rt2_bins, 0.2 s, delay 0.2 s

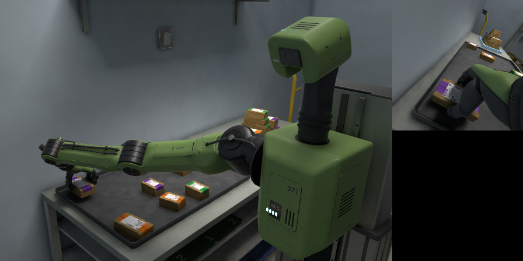R 265 -785 808, 3 -25 -97, -99 -15 1, 52, tips 16 12 124, 21 79 125, 4 79 125, -13 79 122. Base. Camera 670 356 1438, -61 -72 -34, -77 64 2

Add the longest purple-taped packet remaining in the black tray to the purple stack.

0 116 119 161 141 127 151 155 128 128 128 128 128 128 128 128 128 128 128 128 128 128 128
